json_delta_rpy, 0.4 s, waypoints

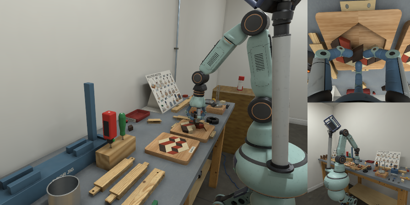R 285 -41 69, 1 1 -100, 55 84 2, 27, tips 0 -24 133, 18 10 133, -17 10 132. Base. Camera 21 1004 487, 44 -85 -29, -89 -46 2

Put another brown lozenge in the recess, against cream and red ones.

{"arm": {"position": {"x": -11.1, "y": -8.7, "z": -8.1}, "rotation": {"roll": -0.4, "pitch": 0.3, "yaw": 2.2}, "grip": 0.08, "thumb": {"thumb_x": 0.0, "thumb_y": 2.9, "thumb_z": -2.2}, "index": {"index_x": -2.3, "index_y": -3.4, "index_z": -2.0}, "middle": {"middle_x": 1.8, "middle_y": -2.3, "middle_z": -1.4}}, "base": {"forward": -0.1, "left": 0.1, "turn_left": 0.0}}
